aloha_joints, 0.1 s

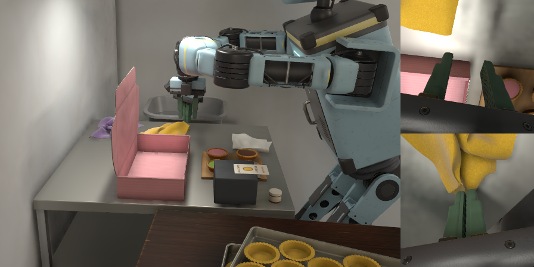R joints 109 33 -96 96 85 -82 14, 514 -151 41, 1 0 -100, 75 -66 1, 1. L joints 117 15 -94 87 94 -88 -25, 507 27 116, -1 0 -100, -99 12 1, 36. Torso joints 434. Base. Camera 460 1450 580, 0 -94 -35, -100 -1 3
[2.041, 0.257, -1.634, 1.513, 1.639, -1.534, -0.436, 0.33, 1.906, 0.580, -1.674, 1.676, 1.483, -1.430, 0.253, 0.01, 0.434, 0.000, 0.000, 0.000]

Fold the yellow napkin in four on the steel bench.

[2.008, 0.217, -1.638, 1.373, 1.607, -1.514, -0.578, 0.33, 1.907, 0.580, -1.673, 1.675, 1.486, -1.432, 0.252, 0.00, 0.434, 0.000, 0.000, 0.000]
